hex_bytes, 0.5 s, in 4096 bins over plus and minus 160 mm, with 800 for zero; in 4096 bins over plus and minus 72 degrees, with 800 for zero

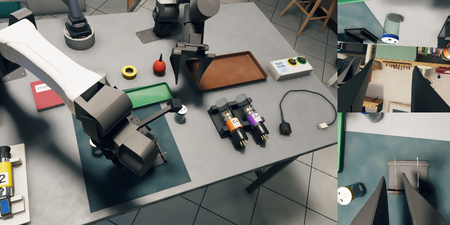R 41 560 325, 32 88 35, 62 8 -78, 25. L 134 543 497, 2 61 -79, 100 -4 -1, 57. Camera 649, 12 81 57, 99 -15 0

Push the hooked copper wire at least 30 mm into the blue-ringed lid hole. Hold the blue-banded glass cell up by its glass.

7D07F185580D8007FBB8F8247F28478047FB8023D7
